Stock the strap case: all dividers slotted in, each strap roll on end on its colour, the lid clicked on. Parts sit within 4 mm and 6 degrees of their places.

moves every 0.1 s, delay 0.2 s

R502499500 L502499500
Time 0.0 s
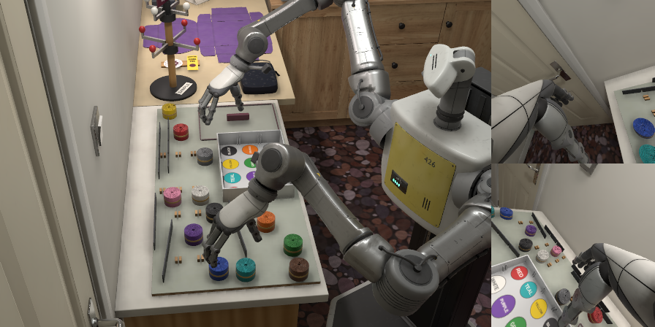C539 R485754624500600500414500449104t509490633i525612635m507613635r489613631e578675676 L494747480500600500586500551104t509510633i525388635m506387635r489387631e579728438

hold
Re495498500 Le499500500
Re494495500 L501500499e500498500
R501500499e492493501 Le500497499
Re491491501 Le500496499
Re491488501 Le500495499
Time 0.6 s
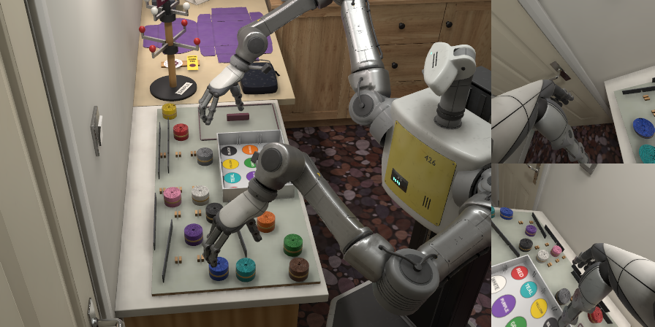C539 R485754624500600500414500449104t509490633i525612635m507613635r489613631e577674676 L494747480500600500586500551104t509510633i525388635m506387635r489387631e579727438

Re490486501 Le501494499
Re488486502 Le501494499
Re487485502 Le501493499
Re487484501 Le501492499
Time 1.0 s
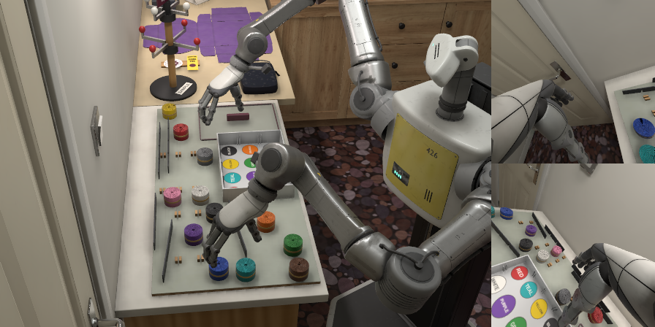C539 R485754624500600500414500449104t509490633i525612635m507613635r489613631e575669677 L494747480500600500586500551104t509510633i525388635m506387635r489387631e580725437

R502499500e487485501 Le501492499
Re487485501 Le501493499
Re486485501 Le501492500
Re485485501 Le501492500
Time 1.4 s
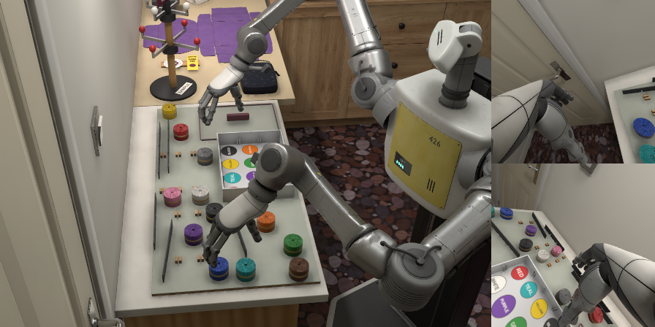C539 R485755624500600500414500449104t509490633i525612635m507613635r489613631e570662677 L494747480500600500586500551104t509510633i525388635m506387635r489387631e581721436

Re486486501 Le501492500
Re487489500 Le501493500
Re489491500 L502498500e501494500
Re491493500 Le500496501
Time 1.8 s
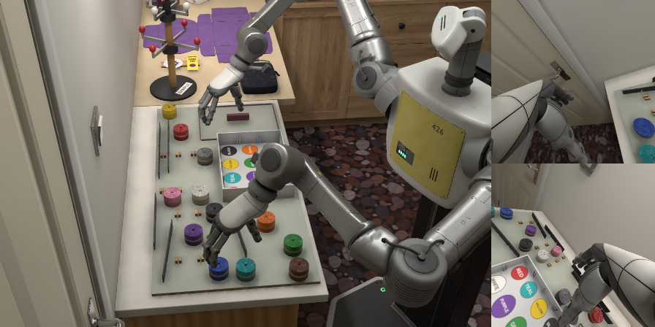C539 R485755624500600500414500449104t509490633i525612635m507613635r489613631e566656678 L494747480500600500586500551104t509510633i525388635m506387635r489387631e582718435

R502497500
Re496498500 Le499498501
hold
hold
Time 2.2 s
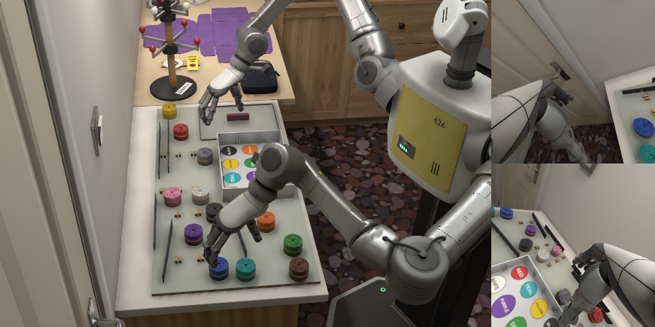C539 R485754624500600500414500449104t509490633i525612635m507613635r489613631e563653678 L494747480500600500586500551104t509510633i525388635m506387635r489387631e582716435

hold
hold
B500498498
B497491488
R501499501 B494480472
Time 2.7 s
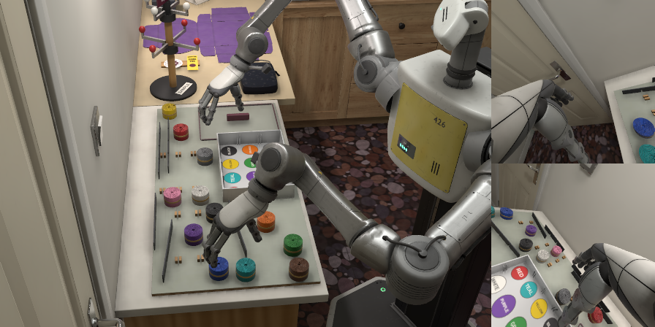C539 R485754624500600500414500449104t509490633i525612635m507613635r489613631e563652678 L494747480500600500586500551104t509510633i525388635m506387635r489387631e582716435

B490468456
B487459443
B483451433
B482448427
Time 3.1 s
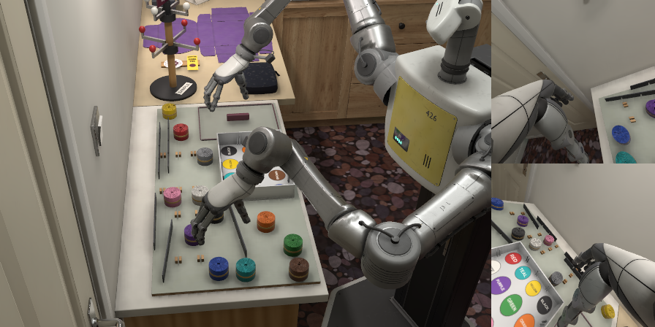C539 R489754646500600501410500457104t509490633i525612635m507613635r489613631e569652690 L485747502500600501590500543104t509510633i525388635m506387635r489387631e572716447

B482448427
B483451431
B484456439
B488464450
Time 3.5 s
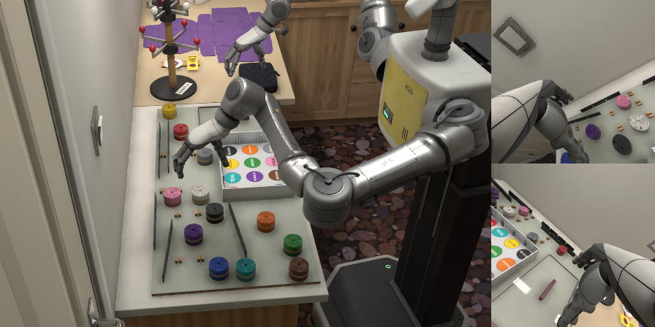C539 R505755699500600500403500477104t509490633i525612635m507613635r489613631e592652723 L472747559500600499597500524104t509510633i525388635m506387635r489387631e546715484

B492475465
B496487481
hold
hold
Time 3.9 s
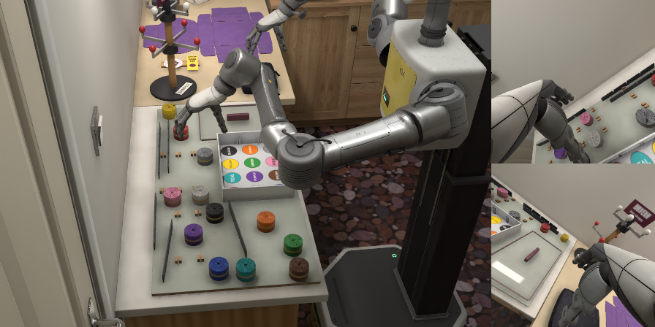C539 R521755729500600499401500489104t509490633i525612635m507613635r489613631e613652744 L470746595500600499599500511104t509510633i525388635m506387635r489387631e533716515

hold
hold
hold
hold
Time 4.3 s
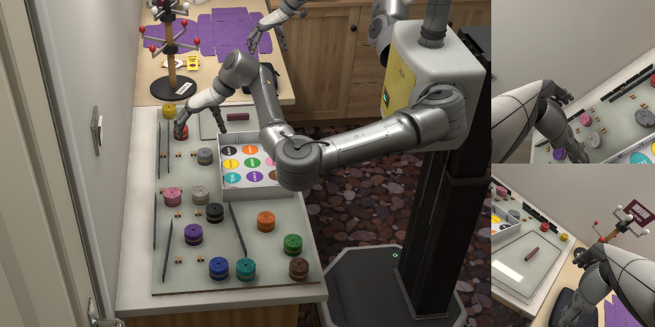C539 R521754728500600500401500489104t509490633i525612635m507613635r489613631e614652745 L470747593500600500599500511104t509510633i525388635m506387635r489387631e532716516

hold
hold
R501499498
Re496500503 Le500499502
